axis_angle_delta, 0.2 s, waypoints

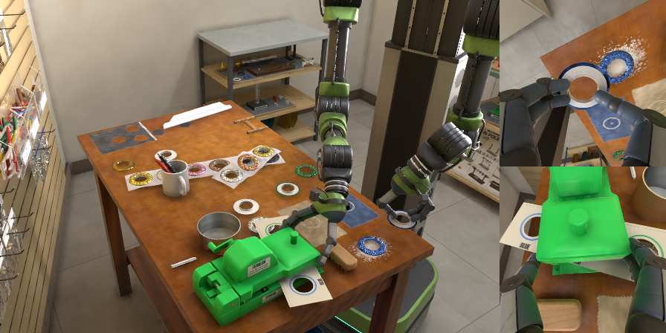R 644 87 57, 69 -16 -71, -23 -97 -1, 123, tips 0 -71 145, 12 69 146, -12 69 146. L 411 231 79, 0 1 -100, 69 -72 -1, 31, tips 0 24 128, 12 -25 131, -12 -24 130. Base. Camera 1387 571 827, -63 -57 -53, -67 74 1

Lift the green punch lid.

right position: 0.1 -0.1 0.9; rotation: 0.31 -0.03 -0.95 0.1; gripper: 10.8; thumb: 0.0 0.8 0.3; index: 0.0 -0.8 0.2; middle: 0.0 -0.7 0.2
left position: 0.0 0.0 0.0; gripper: 1.6; thumb: 0.0 -0.4 -0.2; index: 0.0 0.4 -0.1; middle: 0.0 0.3 -0.1
base: 0.0 0.0 0.0
